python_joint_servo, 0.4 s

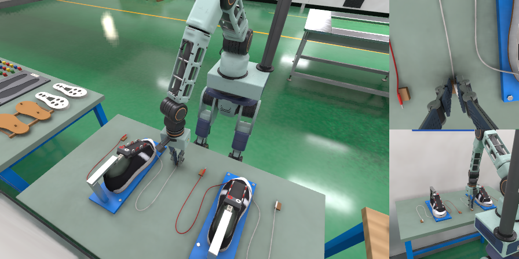R joints 0 46 -9 109 14 26 -24, 490 -58 32, 0 0 -100, 9 -100 0, 12. Torso joints 431. Base. Camera 892 206 698, -64 -30 -71, -44 90 2
arm.servo_j([-0.003, 0.804, -0.156, 1.898, 0.249, 0.458, -0.424])
arm.gripper.move(0.012)
torso.move(0.431)
base.move(0.000, 0.000, 0.000)

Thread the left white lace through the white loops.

arm.servo_j([0.001, 0.814, -0.153, 1.895, 0.249, 0.450, -0.426])
